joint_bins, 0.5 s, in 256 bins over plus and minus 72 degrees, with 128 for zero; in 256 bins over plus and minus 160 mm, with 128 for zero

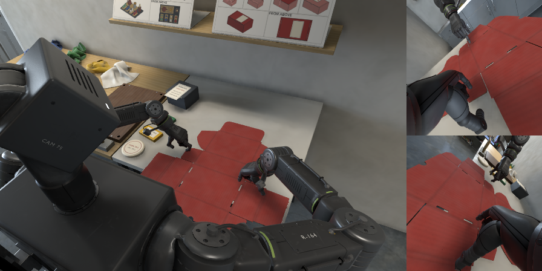R joints 59 47 -80 96 84 -52 -31, 488 -144 31, -4 -11 -99, 28 95 -11, 61, tips 13 -11 103, 13 89 104, 5 37 62, -8 34 56, -18 33 50. L joints 57 41 -71 73 99 -60 -62, 545 177 24, -2 3 -100, -15 99 3, 31, tips 13 -9 91, 13 -70 93, 6 -36 62, -8 -34 56, -18 -33 50. Torso joints 717. Base. Camera -62 -314 817, 62 38 -69, 46 -89 -8

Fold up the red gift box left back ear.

126 116 125 130 124 136 132 193 128 128 128 128 128 128 128 128 128 128 128 128 128 128 128 128 117 133 109 137 121 106 80 129 123 128 128 132 127 128 128 126 128 127 127 128 128 127 128 128 128 128
